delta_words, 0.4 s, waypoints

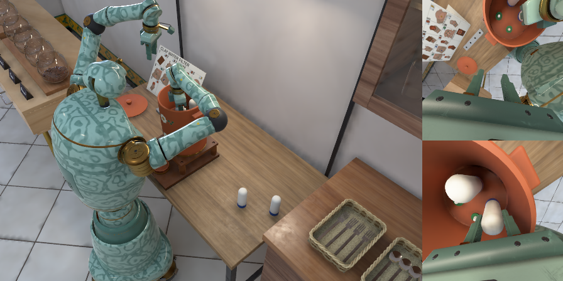R -153 1074 1225, 0 100 0, 24 0 -97, 41. L -273 859 1366, -12 99 4, -32 0 -95, 39. Base. Camera 1429, -1 72 70, 100 1 0

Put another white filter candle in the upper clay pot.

R left 1 down 1 cw 52 close 6 L right 0 cw 1 B500501500
